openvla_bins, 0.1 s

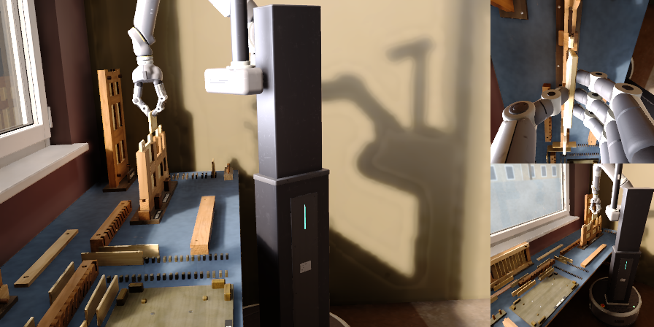R -356 -204 1871, 11 97 20, 99 -11 1, 4, tips 0 -16 176, 30 12 178, 0 12 178, -30 10 178. Base. Camera 529, -4 -98 -21

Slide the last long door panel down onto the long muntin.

129 133 130 128 128 128 0 128 128 128 128 128 128 128 128 128 128 128 128 128 128 128
